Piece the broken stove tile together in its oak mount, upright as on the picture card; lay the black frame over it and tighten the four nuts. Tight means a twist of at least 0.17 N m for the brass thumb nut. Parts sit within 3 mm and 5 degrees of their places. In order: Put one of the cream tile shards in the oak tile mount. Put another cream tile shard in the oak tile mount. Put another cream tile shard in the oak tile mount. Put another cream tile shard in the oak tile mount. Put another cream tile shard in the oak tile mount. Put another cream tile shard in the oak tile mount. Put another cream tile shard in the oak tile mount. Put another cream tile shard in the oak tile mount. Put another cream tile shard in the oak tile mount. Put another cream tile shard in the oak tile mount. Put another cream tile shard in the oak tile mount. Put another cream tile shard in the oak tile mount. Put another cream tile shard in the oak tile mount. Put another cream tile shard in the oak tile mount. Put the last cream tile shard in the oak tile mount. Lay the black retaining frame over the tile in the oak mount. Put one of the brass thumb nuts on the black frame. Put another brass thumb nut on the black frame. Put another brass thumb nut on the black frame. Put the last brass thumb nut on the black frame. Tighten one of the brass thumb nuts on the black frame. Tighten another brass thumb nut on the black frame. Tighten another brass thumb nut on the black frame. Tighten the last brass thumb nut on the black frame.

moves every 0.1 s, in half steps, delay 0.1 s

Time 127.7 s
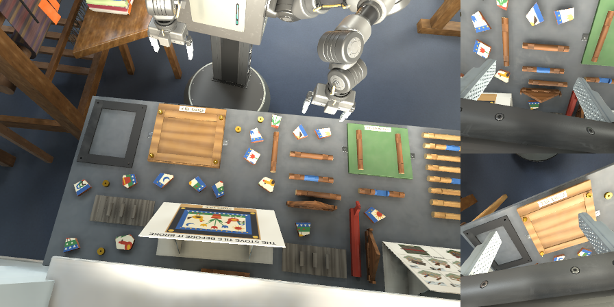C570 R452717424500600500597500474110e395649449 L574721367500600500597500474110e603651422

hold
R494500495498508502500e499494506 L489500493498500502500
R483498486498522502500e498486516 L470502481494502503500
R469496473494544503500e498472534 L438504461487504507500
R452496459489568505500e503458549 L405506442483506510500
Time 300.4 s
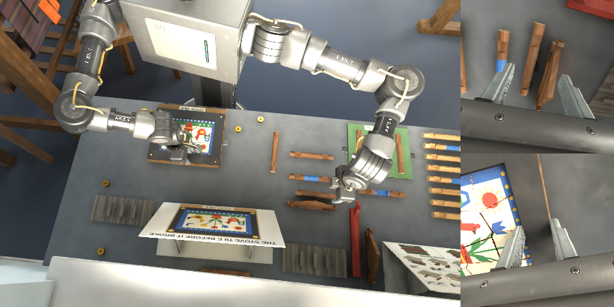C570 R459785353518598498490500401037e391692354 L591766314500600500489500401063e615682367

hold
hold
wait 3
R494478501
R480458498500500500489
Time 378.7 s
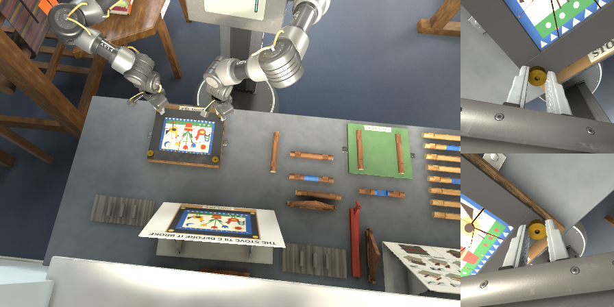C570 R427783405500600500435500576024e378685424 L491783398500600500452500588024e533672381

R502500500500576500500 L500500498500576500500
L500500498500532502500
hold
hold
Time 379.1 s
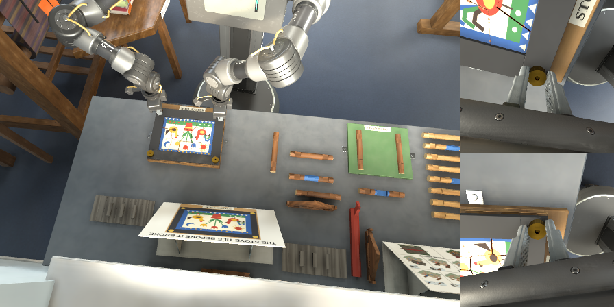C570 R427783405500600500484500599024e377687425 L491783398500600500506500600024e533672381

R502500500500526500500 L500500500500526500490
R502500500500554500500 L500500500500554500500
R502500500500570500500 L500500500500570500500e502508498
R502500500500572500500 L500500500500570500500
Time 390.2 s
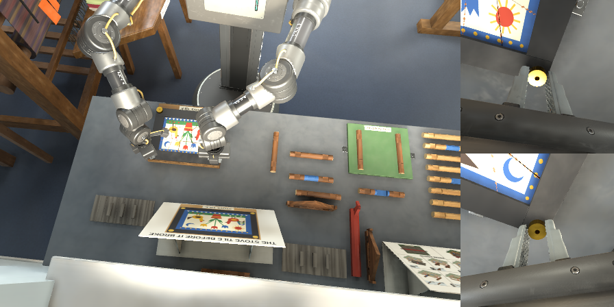C570 R422782357500600500544500410024e405678406 L485782350500600500599500488024e535692379

R500500500498626500500 L500500500500626500500
R500500500498628500500 L500500500500626500500
R500500500500630500500 L500500500498628500500
R500500500500630500500 L502500500498630500500
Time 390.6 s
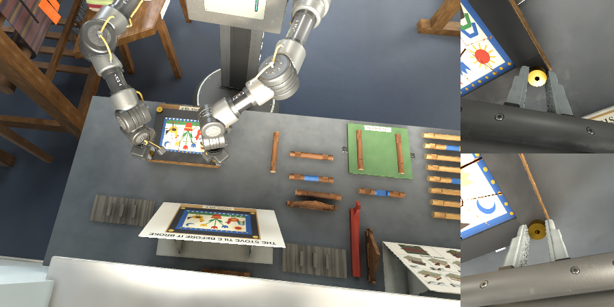C570 R422782357500600500461500408024e402684408 L486782350499600500557501418024e534686379

R500500500498628500500 L502500500498628500500e494490501
R500500500498628500500 L500500500498626498500e496500502
R500500500500628500500e496512504 L500500500500626498500e498504502
R500500500500628500500e498502500 L500500502500628500500e498506500
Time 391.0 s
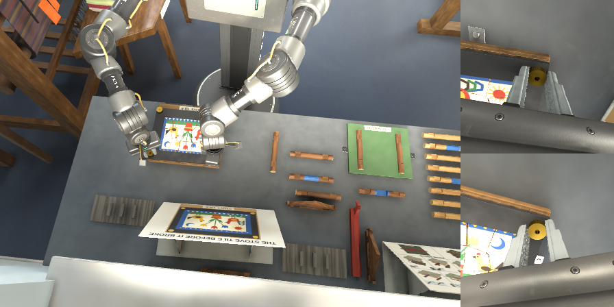C570 R422782357500600500404500472024e401689408 L486782350500600500473500404024e533683380

R502500500500628500500e502494500 L500500502500628500500e500502498
R502500500500628500500e500502504 L500500502500626500500e498502500
R502500500498628500500e500502500 L500500502500626500500e500502500
R502500500500628500500e502498498 L500500502500628500500e500502500
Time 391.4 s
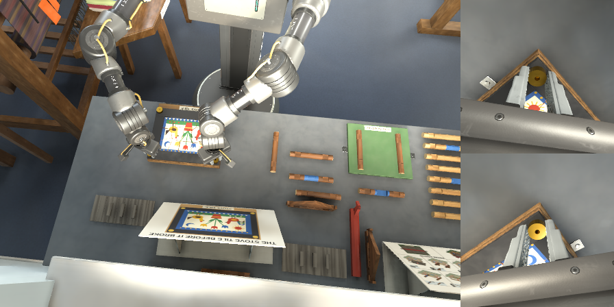C570 R422782357500600500418500557024e400690408 L486782350500600500409500459024e532684380

R502500500500628500500e500498500 L502500502500630500500e500500500
R502500500500628500500e498500502 L502500502500628500500e498500500
R502500500498628500500e498498500 L502500502500626500500e500494500
R502500500498630500500e498500502 L502500502500628500500e502496500
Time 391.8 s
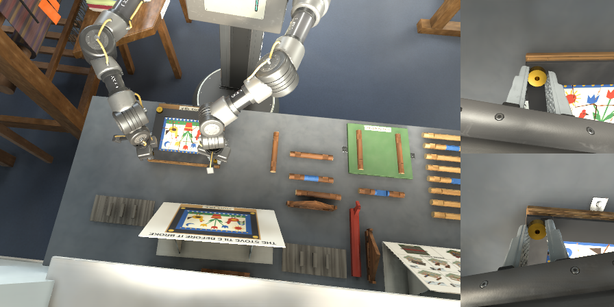C570 R422782357500600500491500600024e401690408 L485782350500600500410500544024e532684380

R502500500498630498500e496500500 L502500502500628500500e502500498
R502500500500628498500e498502500 L502500502500626500500e502504502
R502500500500628500500e500502500 L502500502500628500500e500504500
R502500500500628500500e502502500 L502500500500628498500e498502498
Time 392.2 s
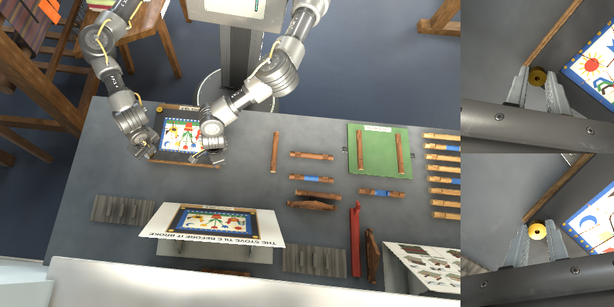C570 R422782357500600500572500570024e400690409 L485782350500600500477500597024e533683380

R502500500500630500500e502500500 L502500500500628498500e496504500
R500500500500628500500e500502504 L502500500500626500500
R500500500498620500500 L502500500500618500500
R500500500498580500500 L502500500500580500500
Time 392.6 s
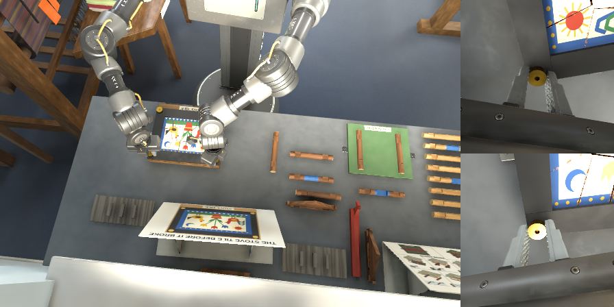C570 R422782357500600500599500490024e401690408 L485782350500600500559500580024e532683380

R500500500500534500500
L502500500500506500500
hold
hold
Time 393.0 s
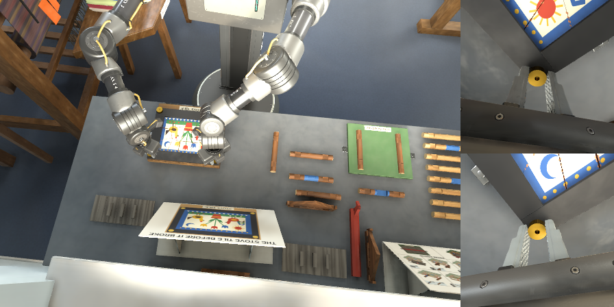C570 R422782357499600500590500456024e400692409 L485782350499600500584500555024e532681380

R502500500500454500514 L502500500500454498515
R502500500500406500509e505478494 L502500500500406500509
R502500500500378500500 L500500500500380500500
R502500500500374500500 L500500500500376500500
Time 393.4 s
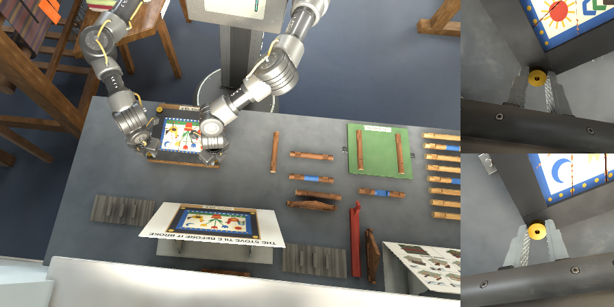C570 R422782357500600500599500483024e400690409 L485782350500600500565500576026e532683380

R500498500500376500500e507470495 L500500500500374500500
R498500500500376500500 L500498500500376500500
R498498500500376500500 L500498500500378500500
R500500500500374500500 L500500502500376500500e502518500
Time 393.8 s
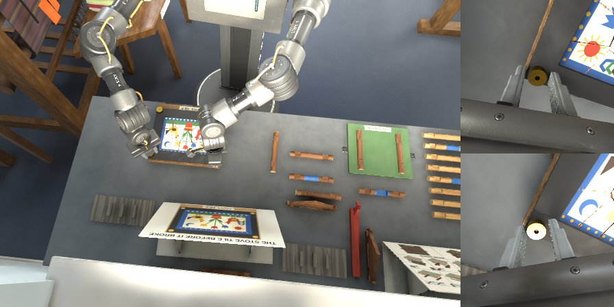C570 R422782357500600499577500563033e402685408 L485782350500600500485500599033e534689379

R500498500500376500500e508484497 L500500500500376500500e500508500
R500500500500378502500e504496498 L500500500500378500500e500496502
R500500500500378500500e496506500 L500500500500378500500
R500500500500376500500e498504500 L500498500500376500500e500500500
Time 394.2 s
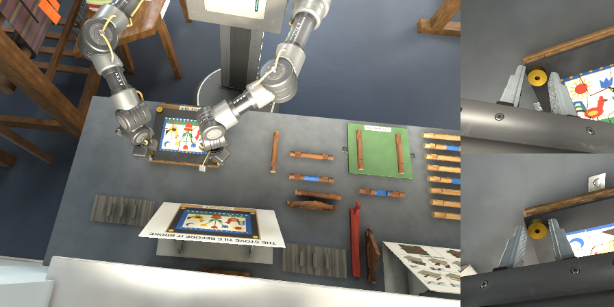C570 R422782357500600500503500600033e403682407 L486782350500600500416500554033e534691379

R500500500500376500500 L502500502500378500500e500502498
R500498500500374500500e502496500 L500498500500376500500e500492502
R500498502500376500500e498502502 L500500502500378500500e498498502
R500500500500376500500e498502502 L500500500500378500500e498500502
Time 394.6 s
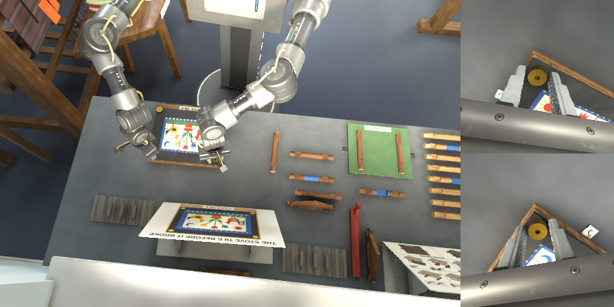C570 R422782357500600500426500567033e404681407 L486782350500600500404500473033e535691379

R500500500500376500500e500500500 L500502500500376500500e500500502
R500500500500376500500e498500500 L502500500500376500500e500500500
R500500500500376500500e498502502 L502498500500376500500e498500500
R500500500500376500500e498498500 L500500502500376500500e498500502
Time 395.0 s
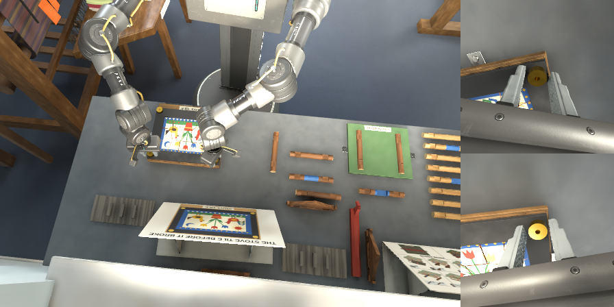C570 R422782357500600500401500489033e403682407 L486782350500600500457500410033e534691379

R500498500500374500500e500496500 L500500500500376500500e500500502
R500498500500376500500e498498500 L500500500500378502500e502500496
R500500500500376500500e496504502 L500500500500376502500e504502498
R500500500500376500500 L500498500500376500500e500502502
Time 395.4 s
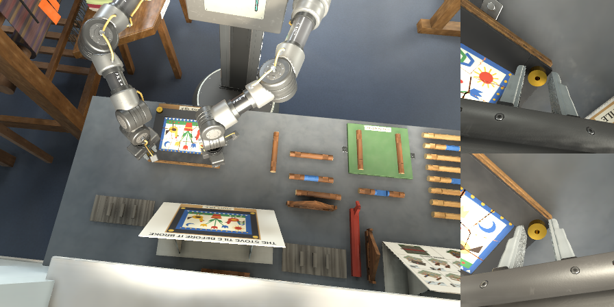C570 R422782357500600500443500418033e403681407 L485782350500600500539500408033e534691379

R500500500500376500500 L500498500500376500500e502504502
R500500500500392500485 L500500500500394500484
R502500502500472500500 L500500500500472500500
R502498500500560500500 L502500500500560500500
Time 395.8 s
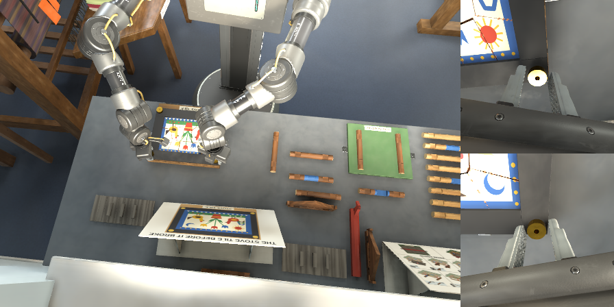C570 R422782357500600500521500402033e405679406 L485782350500600499594500465028e534692379

R500500500500616500500 L500500502500616500500
R502500500500630500500 L500500502500630500500e496466502
R502500500498630500492 L500500502500630500492
R502500500498628500500 L500500500500630500500
